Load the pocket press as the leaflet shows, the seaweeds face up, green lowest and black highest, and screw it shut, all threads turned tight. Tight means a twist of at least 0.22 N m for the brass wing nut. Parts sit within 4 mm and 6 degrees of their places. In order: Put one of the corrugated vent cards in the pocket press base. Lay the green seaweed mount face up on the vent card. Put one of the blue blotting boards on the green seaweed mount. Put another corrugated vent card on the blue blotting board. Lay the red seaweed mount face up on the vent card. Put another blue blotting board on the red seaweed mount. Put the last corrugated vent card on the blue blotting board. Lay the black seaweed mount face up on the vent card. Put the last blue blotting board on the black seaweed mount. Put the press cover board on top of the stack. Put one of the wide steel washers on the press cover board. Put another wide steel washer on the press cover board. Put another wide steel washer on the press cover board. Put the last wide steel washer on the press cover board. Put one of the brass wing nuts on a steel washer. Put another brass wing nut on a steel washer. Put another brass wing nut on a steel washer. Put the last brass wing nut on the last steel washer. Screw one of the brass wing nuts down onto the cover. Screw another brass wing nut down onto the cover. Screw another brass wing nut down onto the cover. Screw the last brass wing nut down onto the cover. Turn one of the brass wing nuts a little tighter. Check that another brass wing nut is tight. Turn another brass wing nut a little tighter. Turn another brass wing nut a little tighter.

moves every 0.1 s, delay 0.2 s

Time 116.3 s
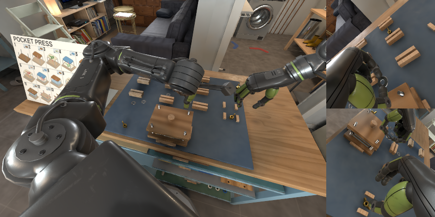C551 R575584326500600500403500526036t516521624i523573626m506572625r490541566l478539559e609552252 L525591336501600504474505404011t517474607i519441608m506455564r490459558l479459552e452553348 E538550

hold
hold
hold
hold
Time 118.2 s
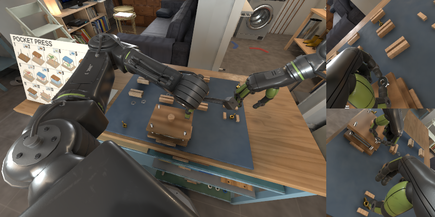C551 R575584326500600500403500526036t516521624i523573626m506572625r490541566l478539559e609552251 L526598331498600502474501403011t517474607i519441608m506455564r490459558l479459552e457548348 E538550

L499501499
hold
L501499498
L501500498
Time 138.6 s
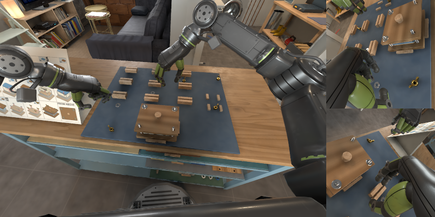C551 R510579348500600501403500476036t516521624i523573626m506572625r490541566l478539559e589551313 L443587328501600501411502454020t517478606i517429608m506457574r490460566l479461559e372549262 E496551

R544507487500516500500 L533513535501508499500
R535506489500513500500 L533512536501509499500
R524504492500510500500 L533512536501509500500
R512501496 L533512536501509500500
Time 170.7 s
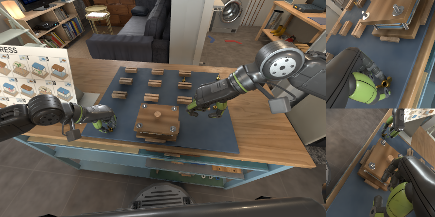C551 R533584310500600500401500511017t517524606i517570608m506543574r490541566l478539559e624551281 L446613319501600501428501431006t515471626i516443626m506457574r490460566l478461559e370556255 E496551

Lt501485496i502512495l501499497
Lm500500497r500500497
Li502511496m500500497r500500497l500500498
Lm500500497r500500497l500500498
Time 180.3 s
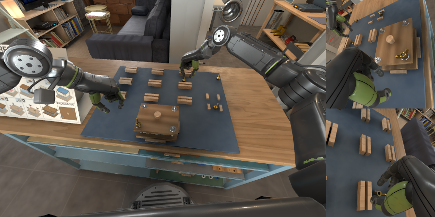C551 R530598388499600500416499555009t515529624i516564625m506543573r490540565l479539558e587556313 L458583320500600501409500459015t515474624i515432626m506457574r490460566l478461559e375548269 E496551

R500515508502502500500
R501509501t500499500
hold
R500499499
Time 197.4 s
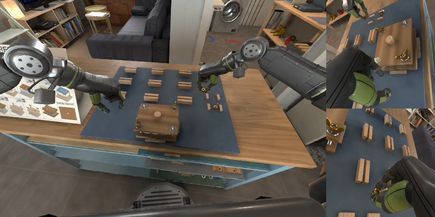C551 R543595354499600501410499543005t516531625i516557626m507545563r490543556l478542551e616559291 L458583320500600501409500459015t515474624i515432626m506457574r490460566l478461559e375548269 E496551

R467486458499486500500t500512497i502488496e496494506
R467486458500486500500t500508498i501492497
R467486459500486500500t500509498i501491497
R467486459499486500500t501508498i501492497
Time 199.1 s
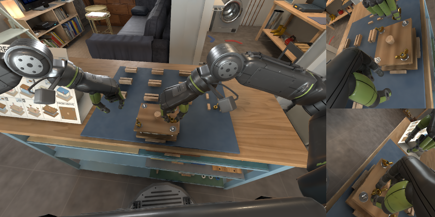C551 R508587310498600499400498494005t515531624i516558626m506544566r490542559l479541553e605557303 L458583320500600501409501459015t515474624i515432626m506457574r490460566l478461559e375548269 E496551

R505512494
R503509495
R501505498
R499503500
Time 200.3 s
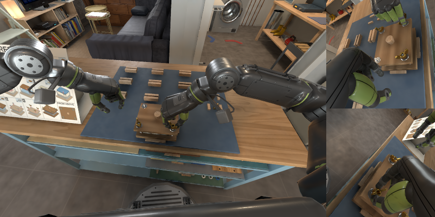C551 R509594308498600499400498494005t515531624i516558626m506544566r490542559l479541553e606560301 L458583320500600501409500459015t515474624i515432626m506457574r490460566l478461559e375548269 E496551

R500500499
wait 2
R500500499
Rt500505499i501495499m500500501
R500500499t500502500i500499500m500500501
Rt500499500i500501500m500500499
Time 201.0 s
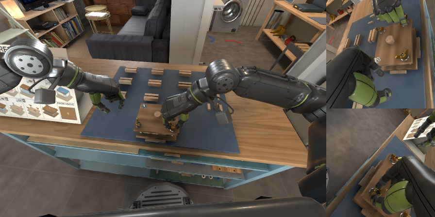C551 R509595308498600499400498494005t516530624i516557626m506544566r490542559l479541553e606561301 L458583320500600501409500459015t515474624i515432626m506457574r490460566l478461559e375548269 E496551

Rt500497500i499503500m500500499
Rt500495500i499505500
Rt500493499i499511499m500500502r500500502l500499502
Rt500497500i500508500l500499504
Rt500501500i500505500m500498505
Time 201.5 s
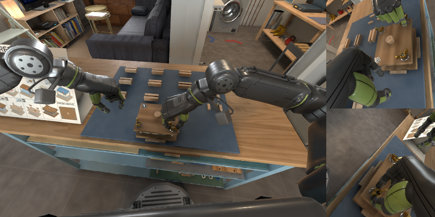C551 R509596308498600499400498494010t516527625i516560626m506544566r490542559l479541553e606561301 L458583320500600501409500459015t515474624i515432626m506457574r490460566l478461559e375548269 E496551

Rr500500502l501499504
Rm500499504r500500502
Rt499501500r500500502l500500502
Rm500500502r500500502l500500501
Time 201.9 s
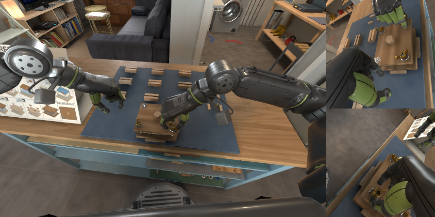C551 R509596308498600499400498494015t516525625i515568626m506542570r490541561l478539557e606561301 L458583320500600501409501459015t515474624i515432626m506457574r490460566l478461559e375548269 E496551

Rm500501502r500500502
hold
Rr500499501
R501498499m500501501r500499501 L501497499
R501490499 L501491499
R501482500500501500500 L499484500
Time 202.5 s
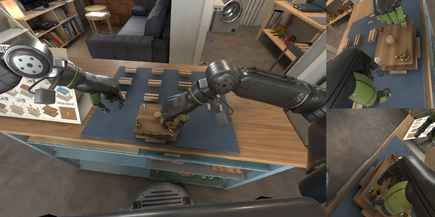C551 R509596308498600499400498494015t515526625i515568626m506543574r490541565l479539560e606561301 L458583320500600501409501459015t515474624i515432626m506457574r490460566l478461559e375548269 E496551

R505482503500507500500 L493484500
R512487507500515500500 L484489501
R525495516500523500500 L472498502
R535502524500528500500 L462506503
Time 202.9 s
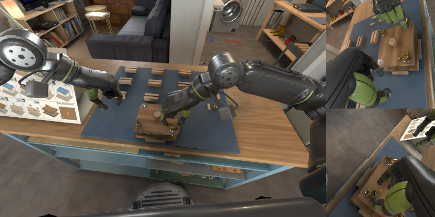C551 R510590309498600499400498501015t515526625i515568626m506544574r490540566l479539560e609558299 L456577320500600501409501459015t515474624i515432626m506457574r490460566l478461559e375547268 E496551

R541507528500531500500 L459511504
R543508529501533500500 L463511504
R543508530501534499500 L472508503499500501500
R543508530500534499500 L480504502
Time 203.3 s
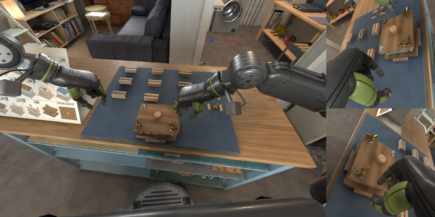C551 R523591318498600500407498536015t515526625i515568626m506544574r490540566l479539560e618557290 L442580322500600501409501459015t515474624i515432626m506457574r490460566l478461559e371549260 E496551

R543508530500534500500 L490502501
R544509530500535500500e510495483
R543508530501535499500e506497489 Le501498499
R541507529501534499500 L501498499
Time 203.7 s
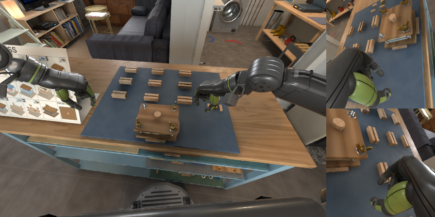C551 R541594332498600501436498577015t515526625i515568626m506544574r490540566l479539560e625557279 L433582323500600500409500459015t515474624i515432626m506457574r490460566l478461559e370550255 E496551

R535508524500530500500
R528510519500525500500
R516513511501515499500
R507515505500506499500
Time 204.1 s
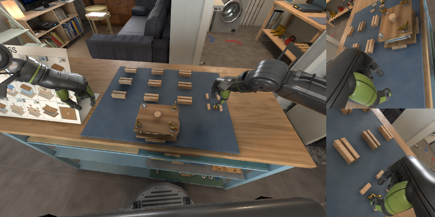C551 R558599344499600501480499598015t515526625i515568626m506544574r490540566l479539560e627556275 L433582323500600500409499459015t515474624i515432626m506457574r490460566l478461559e370550255 E496551

R502510501
hold
R499500499501500500500
hold
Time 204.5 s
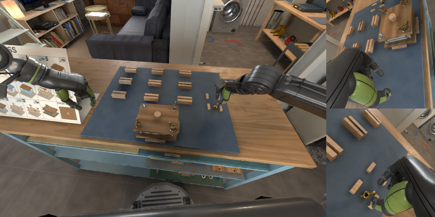C551 R563604347500600501494499600015t515526625i515568626m506544574r490540566l479539560e626558276 L433582323500600500409499459015t515474624i515432626m506457574r490460566l478461559e370550255 E496551

hold
R499506498
R499513497
R499517498
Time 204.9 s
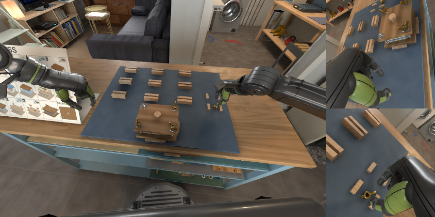C551 R563604347500600502494498600015t515526625i515568626m506544574r490540566l479539560e626558276 L433582323500600500409499459015t515474624i515432626m506457574r490460566l478461559e370550255 E496551

R500517499
R500514499
R500509499
R500504499
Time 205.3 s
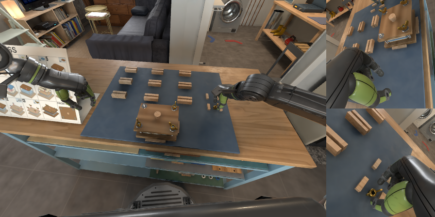C551 R562611347500600502494498600015t515526625i515568626m506544574r490540566l479539560e626560276 L433582323500600500409499459015t515474624i515432626m506457574r490460566l478461559e370550255 E496551

hold
hold
hold
hold
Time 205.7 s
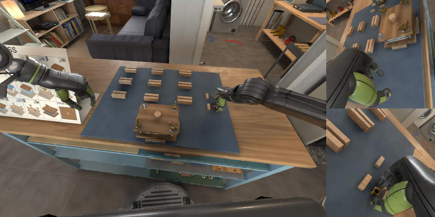C551 R562614347500600502494498600015t515526624i515568626m506544574r490540566l479539560e626561276 L433582323500600500409499459015t515474624i515432626m506457574r490460566l478461559e370550255 E496551

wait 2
Rt500505500i500494500
hold
Rt500506500i500494500
Rt500506500i500494500
Rt500507500i500494500
Rt501508499i501494500
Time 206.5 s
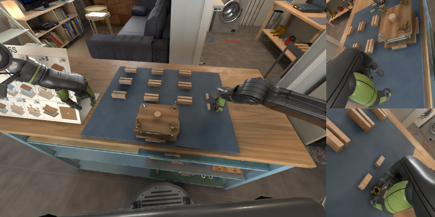C551 R562614347500600501494499600010t515528625i516562626m506544574r490540566l479539560e626561276 L433582323500600500409499459015t515474624i515432626m506457574r490460566l478461559e370550256 E496551

Rt500510499i501493500
R500500501t501508498i501495499
Rt501512497i501491497m500500498r500500499l500500499
Rt501515495i502487494m500500497r500500497l501500497
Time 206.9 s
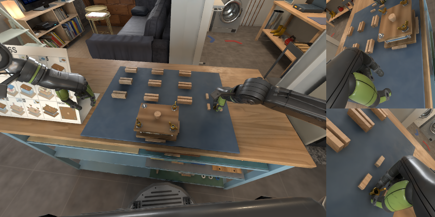C551 R562613347500600501494499600006t515530626i516558627m506544574r490540566l479539560e626561276 L433582323500600500409499459015t515474624i515432626m506457574r490460566l478461559e370550256 E496551

Rt502518495m500500497
Rt502517495m500500497r500500497l501501497
Rt502515496i502490496m500500497r500500497l501501497
Rt502515496i502488496m500500497
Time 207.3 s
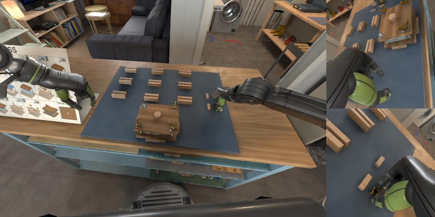C551 R562613347500600501494499600004t514531625i516556626m506544571r490540563l479539557e626561276 L433582323500600500409499459015t515474624i515432626m506457574r490460566l478461559e370550255 E496551

Rt501511497i501491497m500500497r500500497l500500498
R500497500t502513496i502489496m500500497l500500498
R500492499t502511497i502490496m500500497r500501497l500500498
R500484499t501507498i501493498m500500497l500501498
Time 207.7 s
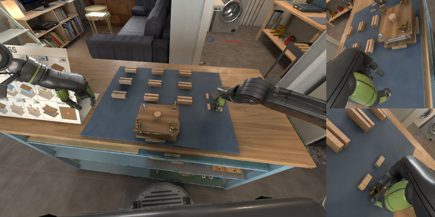C551 R562613347500600501494499600004t515532625i516558626m506544567r490540559l479540554e626561276 L433582323500600500409499459015t515474624i515432626m506457574r490460566l478461559e370550255 E496551

R501475499m500500499r499502499l500501500
R500464499r499501501
R499453499i501492497m500500501
R492451498
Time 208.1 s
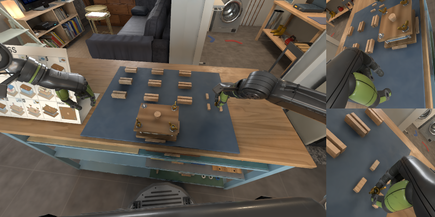C551 R562606347500600502494498600004t515532625i516558626m506544565r490542557l479541552e626560276 L433582323500600500409499459015t515474624i515432626m506457574r490460566l478461559e370550255 E496551

R479455497
R465468495t500509498i501491497e481491532
R454483494t500508498i501492498m500500501l500500501e475495538
R448495494r500500501e468497541
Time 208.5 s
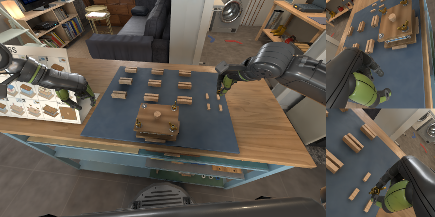C551 R554586346500600502494498600004t515531625i516558626m506544566r490542558l478541553e622554284 L433582323499600500409499459015t515474624i515432626m506457574r490460566l478461559e370550255 E496551

R445500493
R445500493
R446502492
R446500493
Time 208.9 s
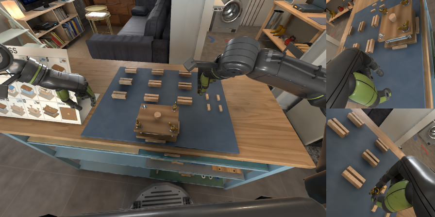C551 R534585343500600502494499600004t515532625i516558626m507544567r490542559l478541554e611554297 L433583323500600500409499459015t515474624i515432626m506457574r490460566l478461559e370550255 E496551

R447500493e450497529
R447500493e448496525
R447500492501500501500e449495520
R447500493e449489516
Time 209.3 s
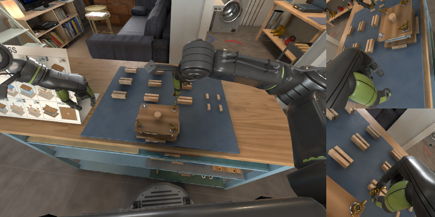C551 R511585341500600501494499600004t515532625i516558626m507544567r490542559l478541554e591554312 L433583323500600500409499459015t515474624i515432626m506457574r490460566l478461559e370549255 E496551

R450500494e451484511
R459502494e461487507
R472502495t501509498i501491497e473486503 Le501500499
R486504497t501508498e487490501
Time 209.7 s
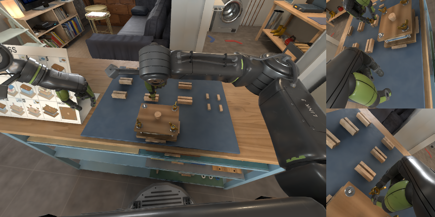C551 R489586338500600502494498600004t515532625i516558626m507544567r490542559l478541554e569549319 L433583323500600499409499459015t515474624i515432626m506457574r490460566l478461559e370550255 E496551

Rt501507498i501492497e495496500 Le500504500
hold
hold
hold
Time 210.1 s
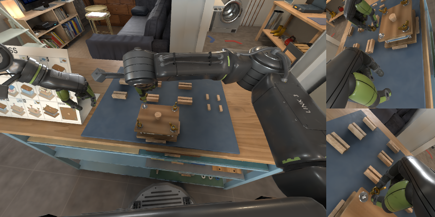C551 R483588337499600502494498600005t515531625i516557626m507544567r490542559l478541554e561545320 L433583323500600500409500459015t515474624i515432626m506457574r490460566l478461559e370549255 E496551

hold
hold
R502499500
hold
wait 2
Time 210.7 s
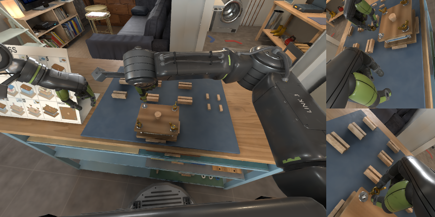C551 R483587337499600502494498600005t515531625i516557626m507544567r490542559l478541554e562545320 L433583323500600500409500459015t515474624i515432626m506457574r490460566l478461559e370550255 E496551

R500504497
R498509495
R497510494
R498509495
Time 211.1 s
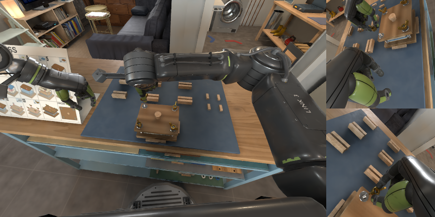C551 R483589337499600502494498600005t515531625i516557626m507544567r490542559l478541554e562546320 L433583323500600500409500459015t515474624i515432626m506457574r490460566l478461559e370550255 E496551

R500507497
R501504499
R502502500
R502501501
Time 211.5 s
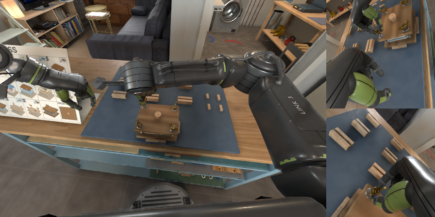C551 R482593335499600502494498600005t515531625i516557626m507544567r490542559l478541554e560548320 L433583323500600500409500459015t515474624i515432626m506457574r490460566l478461559e370550255 E496551

R502501500
R502501500
R501501499
R501501499
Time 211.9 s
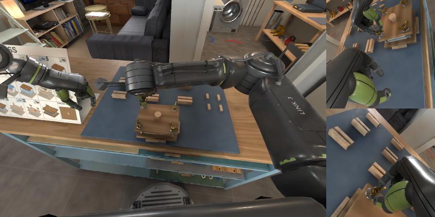C551 R482594336499600502494498600005t515531625i516557626m507544567r490542559l478541554e561549320 L433583323500600500409500459015t515474624i515432626m506457574r490460566l478461559e370550255 E496551

R501501499
R501502499
hold
hold
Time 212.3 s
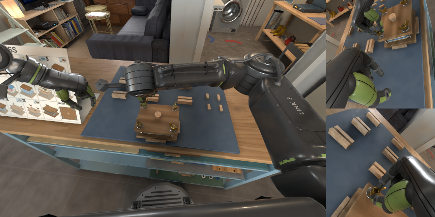C551 R482595336499600502494498600005t515531625i516557626m507544567r490542559l478541554e561549320 L433583323500600500409500459015t515474624i515432626m506457574r490460566l478461559e370550255 E496551

hold
R501499499
R501500499t501506499i501494499
Rt500502500i500498500
R501500499t500499500i500501500
Rt500497500i500503499
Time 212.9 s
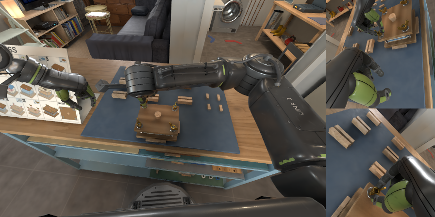C551 R482595336499600502494498600005t515531625i516558626m507544567r490542559l478541554e561550320 L433583323500600500409500459015t515474624i515432626m506457574r490460566l478461559e370550255 E496551

Rt500495499i499505499
Rt500493499i499510499m500499503r500499503l500499502
Rt500497499i499508500m500498504r500499505l501499504
Ri500505500m500499504
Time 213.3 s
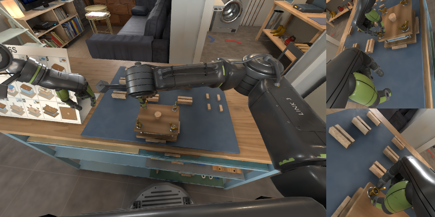C551 R482596336499600502494498600009t515528625i516560625m507544567r490542559l478541554e561550320 L433583323500600500409500459015t515474624i515432626m506457574r490460566l478461559e370550255 E496551

Rm500499503r500499503l501499503
Rm500500502r500500502
Rm500500502
Rr500500501l500500501
